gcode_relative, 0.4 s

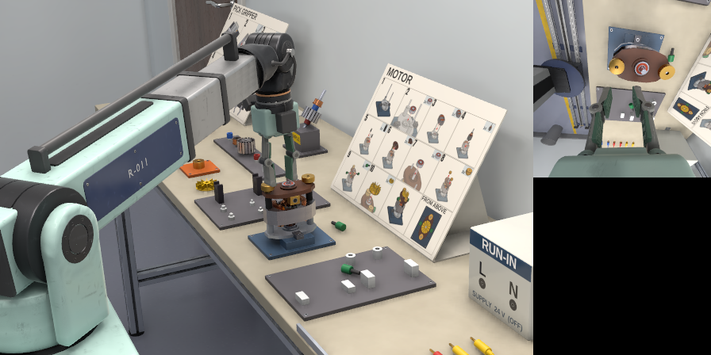R 559 414 151, 2 -3 -100, 99 16 2, 34. Base. Camera -27 -997 729, 34 87 -36, 92 -39 -6

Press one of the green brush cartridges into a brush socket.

G91 G1 X25.2 Y-72.3 Z-29.7 A-6.5 B-1.1 C9.8 S33.5
